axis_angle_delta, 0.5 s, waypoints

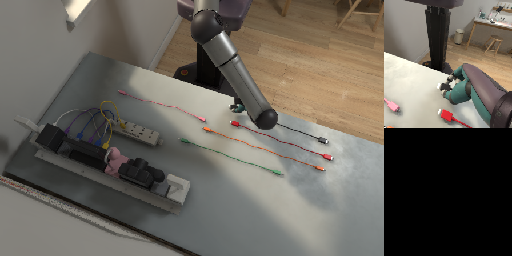R 393 265 823, 2 -49 -87, -100 -4 0, 6, tips 15 33 124, 17 62 126, 6 45 62, -10 43 56, -22 42 51. Base. Camera 969 316 1797, -39 -17 -90, -37 93 -1

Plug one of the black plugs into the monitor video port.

position: 0.8 -12.6 5.0; rotation: 0.01 0.00 1.00 18.7; gripper: 0.0; thumb: 0.4 1.9 -0.7; index: 0.1 -1.9 -0.7; middle: 0.0 0.0 0.0; ring: 0.0 -0.1 0.0; little: 0.1 -0.1 0.0
base: 0.0 0.0 0.0
